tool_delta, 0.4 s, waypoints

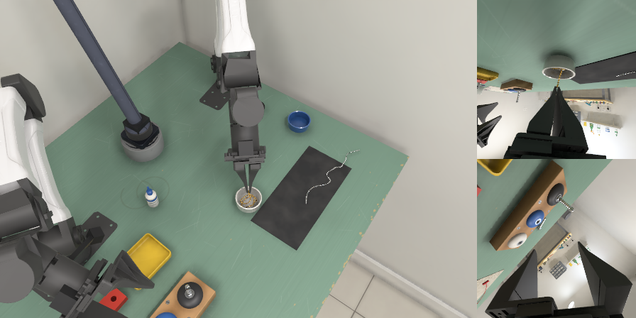R -172 671 187, 80 48 -35, 59 -57 57, 75. L 22 737 447, 7 70 -72, 100 -5 5, 3. Camera 795, 0 81 58, 100 0 0

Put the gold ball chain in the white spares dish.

L517499516501501501499
